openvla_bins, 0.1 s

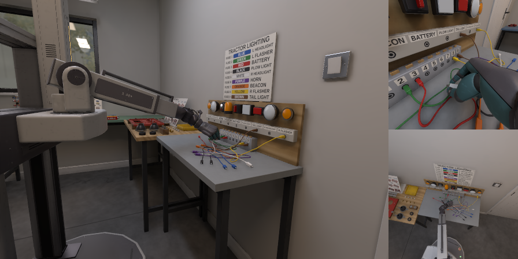R 138 53 1171, 46 70 55, 73 6 -68, 0, tips 14 38 122, 17 60 122, 7 33 73, -8 29 66, -17 31 59. Base. Camera 1074, 2 -99 -17

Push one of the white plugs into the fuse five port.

123 130 128 127 115 125 0 128 129 127 128 128 128 128 128 128 128 128 128 128 128 128 128 128 128
